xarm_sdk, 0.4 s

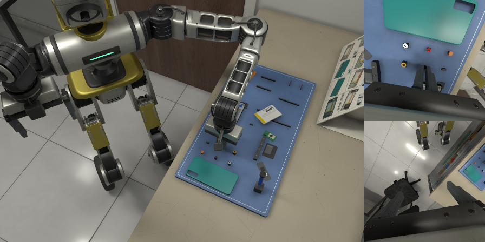R 359 -183 381, 0 0 -100, 0 100 0, 110. L 417 272 30, -1 0 -100, -80 -60 0, 6. Base. Camera 910 -45 1059, -52 19 -83, 40 92 -4
right.set_servo_cartesian([358.9, -183.3, 381.3, -179.9, 0.1, 180.0])
right.set_gripper_position(850)
left.set_servo_cartesian([417.3, 272.3, 30.2, 179.8, 0.3, -52.8])
left.set_gripper_position(50)
base.move(0.0, 0.0, 0.0)

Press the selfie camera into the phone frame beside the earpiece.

left.set_servo_cartesian([403.8, 282.7, 43.4, 179.8, 0.2, -52.0])
left.set_gripper_position(54)
base.move(-0.1, 0.0, 0.0)
